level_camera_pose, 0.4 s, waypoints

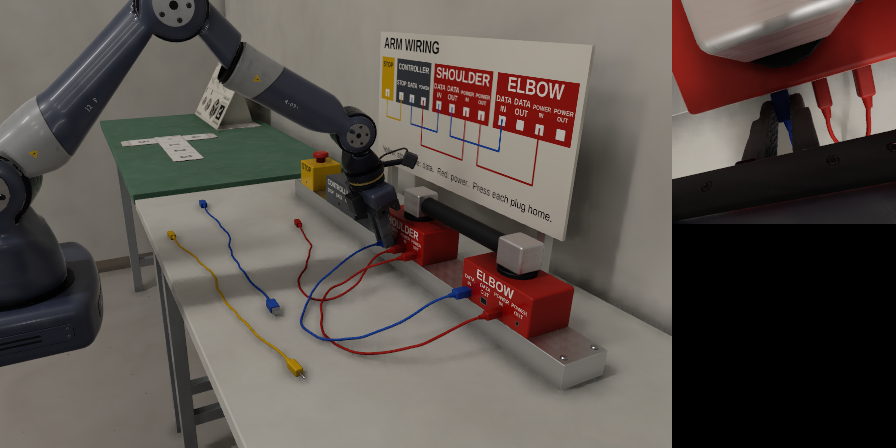R 91 402 973, 29 95 13, 43 0 -90, 15. Base. Camera 467, 0 36 93, 100 0 0
R523601493529595513543500410015 B500500500

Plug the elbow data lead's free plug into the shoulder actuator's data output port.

R524600494530595513543500410000
